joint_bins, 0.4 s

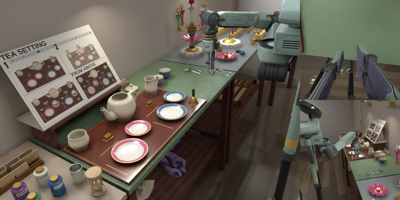R joints 88 103 -66 129 -64 99 44, 538 -110 119, 0 1 -100, 5 -100 -1, 24. Torso joints 544. Base. Camera 120 1090 643, 49 -72 -49, -85 -51 -9

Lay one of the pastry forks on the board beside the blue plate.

164 125 113 108 112 125 80 51 129 128 128 128
